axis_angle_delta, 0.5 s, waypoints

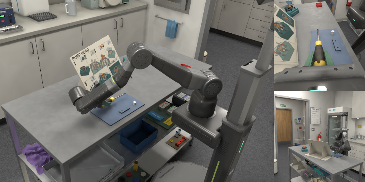R 441 388 55, 7 -81 -58, -100 -8 0, 33. Base. Camera -496 1096 901, 59 -60 -54, -68 -73 6

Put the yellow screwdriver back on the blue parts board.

position: 0.1 -0.1 -0.3; rotation: -0.48 -0.87 -0.12 0.4; gripper: 0.1
base: 0.0 0.0 0.0
